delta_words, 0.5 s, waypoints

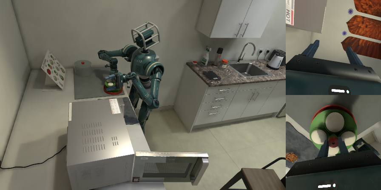R -193 1027 1631, 0 100 -1, 17 1 99, 31. L -176 748 1121, -83 9 -55, -9 -100 -3, 88. Base. Camera 2056, 7 59 81, 99 -11 0

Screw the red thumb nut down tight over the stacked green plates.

R right 0 tipaway 0 open 14 L right 1 tipnear 1 B500500500
